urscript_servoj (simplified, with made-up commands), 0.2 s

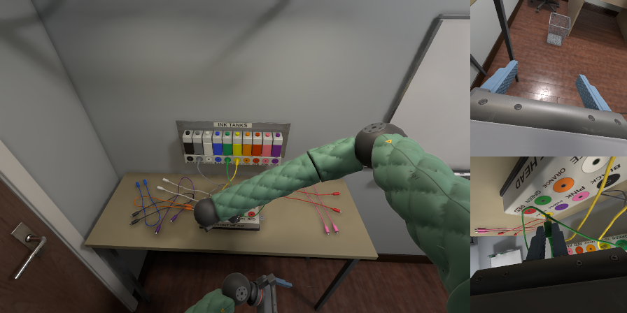R joints 79 13 -119 106 37 -102 -39, 679 12 961, 61 -45 -65, 59 80 0, 13. L joints -3 18 -47 109 -123 51 -57, 403 -167 812, 0 -87 -50, -100 0 0, 99. Torso joints 905. Base. Camera 147 5 1673, 76 3 -65, 4 -100 0
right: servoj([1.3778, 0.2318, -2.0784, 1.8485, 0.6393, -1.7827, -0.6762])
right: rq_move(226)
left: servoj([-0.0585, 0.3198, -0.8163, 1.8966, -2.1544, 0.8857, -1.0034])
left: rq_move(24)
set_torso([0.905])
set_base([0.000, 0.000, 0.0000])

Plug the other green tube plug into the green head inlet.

right: servoj([1.3905, 0.2122, -2.1443, 1.8614, 0.5662, -1.7713, -0.6817])
right: rq_move(255)
left: servoj([-0.0584, 0.3197, -0.8164, 1.8958, -2.1539, 0.8853, -1.0041])
set_base([0.000, 0.000, -0.0003])
